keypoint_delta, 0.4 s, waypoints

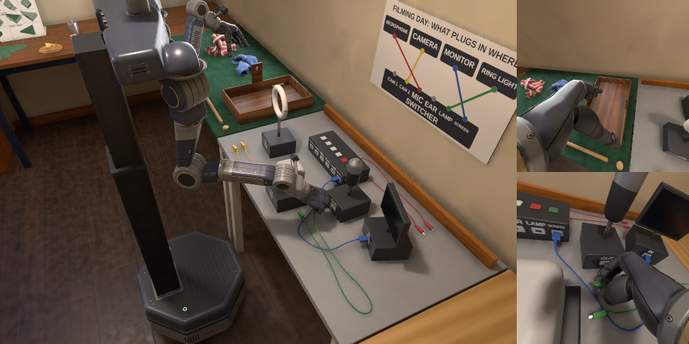R 191 965 900, 4 96 29, 99 0 -12, 5, tips 15 36 124, 25 54 125, 5 56 125, -10 40 61, -21 39 56. L -95 650 1513, 36 91 -21, -51 0 -86, 96, tips 15 12 123, 21 -106 124, 4 -106 125, -13 -107 122, -28 -104 102. Base. Camera 1011, -1 67 75, 100 1 0

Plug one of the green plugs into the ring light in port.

R501490500502501500494501501t506539479i493479489m500482489r500501496l500500497 L500500500 B500500500
